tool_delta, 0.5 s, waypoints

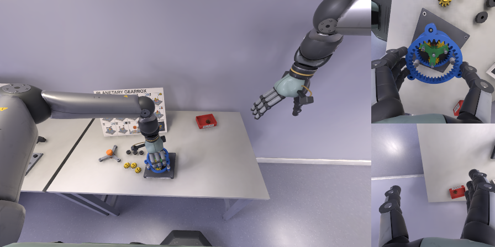R 337 347 384, 0 100 0, -100 0 2, 126, tips 0 -75 145, 23 74 147, 0 74 147, -23 74 147. L -142 620 359, 0 100 -1, -33 1 94, 103, tips 0 62 145, 23 -54 147, 0 -59 147, -23 -54 146. Base. Camera 744, 0 73 68, 100 0 0

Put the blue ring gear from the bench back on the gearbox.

R500500500i500500500 L500500514501500502485t500482502i500510500m500507501r500512500 B500500500
